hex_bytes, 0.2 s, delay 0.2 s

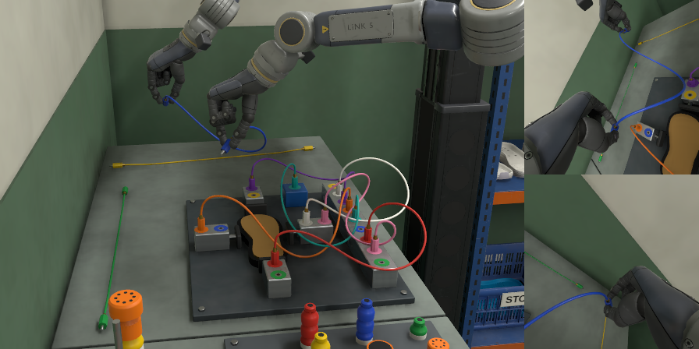R -217 364 1345, -7 98 18, -100 -6 -5, 2, tips 13 35 124, 16 59 125, 6 45 63, -10 43 56, -22 42 50. L -60 364 1056, -14 98 -13, 87 6 -49, 1, tips 12 -36 123, 17 -58 125, 6 -45 63, -10 -43 56, -22 -42 51. Base. Camera 593, 0 38 93, 100 0 0

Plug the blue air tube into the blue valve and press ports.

97075D7D883293C82AFFB7EC8058058008008008008008008008008008008008008B99197E77EB958933FFF800800800800800800800800800800800800800800800800800800
